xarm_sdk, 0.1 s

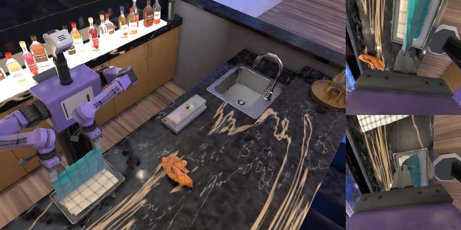R 449 -351 256, 23 -22 -95, -97 -2 -24, 3. L 450 -116 253, 24 0 -97, -97 0 -24, 3. Base. Camera 1121 -455 1261, -40 55 -73, 75 65 8
right.set_servo_cartesian([449.4, -351.1, 256.2, -166.1, -12.7, -91.8])
right.set_gripper_position(23)
left.set_servo_cartesian([449.7, -116.2, 252.8, -166.2, 0.2, -90.0])
left.set_gripper_position(23)
base.move(0.0, 0.0, 0.0)

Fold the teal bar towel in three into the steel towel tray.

right.set_servo_cartesian([476.5, -351.9, 230.9, -164.4, -12.8, -91.7])
right.set_gripper_position(27)
left.set_servo_cartesian([476.8, -117.0, 227.5, -164.6, 0.1, -90.0])
left.set_gripper_position(0)
